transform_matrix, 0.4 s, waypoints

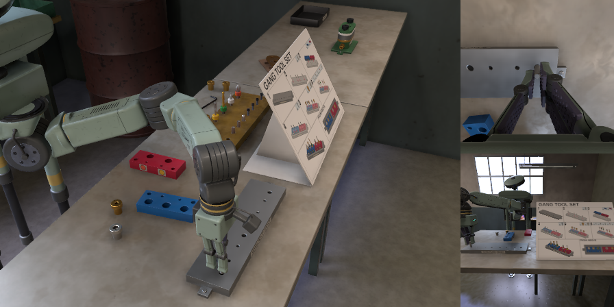R 804 -90 59, 0 0 -100, 0 -100 0, 8. Base. Camera 1107 -669 767, -35 75 -56, 91 42 -1
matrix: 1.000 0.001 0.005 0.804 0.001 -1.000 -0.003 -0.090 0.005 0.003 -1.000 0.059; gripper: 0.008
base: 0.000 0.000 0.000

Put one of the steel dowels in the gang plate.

matrix: 1.000 -0.009 0.001 0.804 -0.009 -1.000 0.002 -0.091 0.001 -0.002 -1.000 0.050; gripper: 0.000
